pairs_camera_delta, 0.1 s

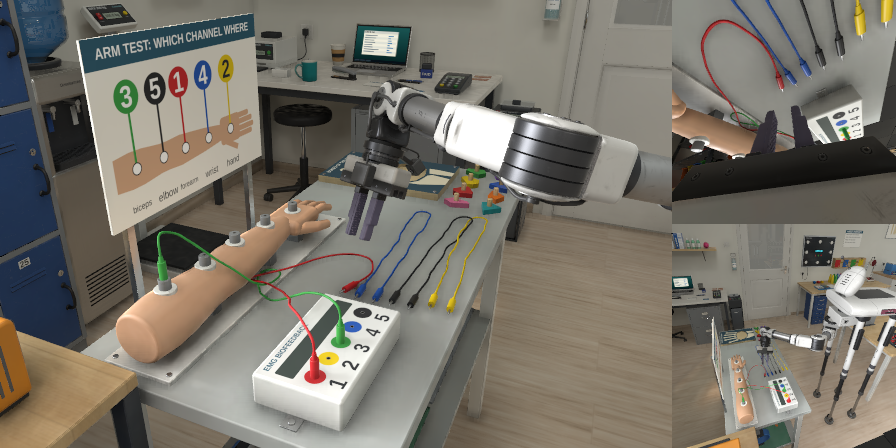R 41 11 993, -28 95 12, 72 29 -63, 21. Base. Camera 540, 0 -91 -42

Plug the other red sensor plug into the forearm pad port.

position x=-2 y=+6 z=+2 rotation rx=+0.0 ry=-0.2 rz=-0.1 | base forward=+0 left=+0 turn_left=+0.0
